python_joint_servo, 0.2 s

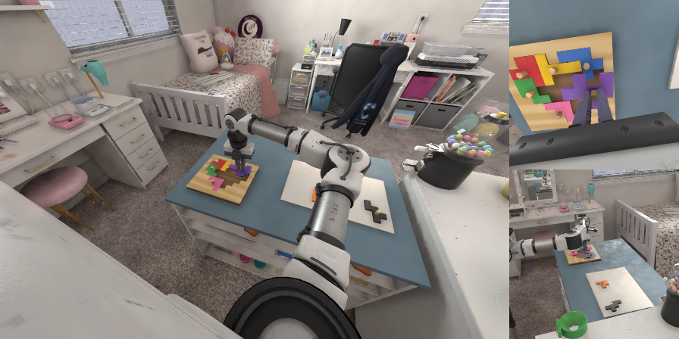R joints 10 95 -91 91 94 -89 -110, 695 317 89, 1 -1 -100, 19 -98 1, 12. Torso joints 524. Base. Camera 243 35 599, 64 31 -71, 43 -90 0
arm.servo_j([0.182, 1.660, -1.589, 1.590, 1.647, -1.557, -1.923])
arm.gripper.move(0.012)
torso.move(0.524)
base.move(0.000, 0.000, 0.000)

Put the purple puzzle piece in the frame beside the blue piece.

arm.servo_j([0.166, 1.635, -1.605, 1.593, 1.622, -1.541, -1.956])
arm.gripper.move(0.000)
torso.move(0.527)
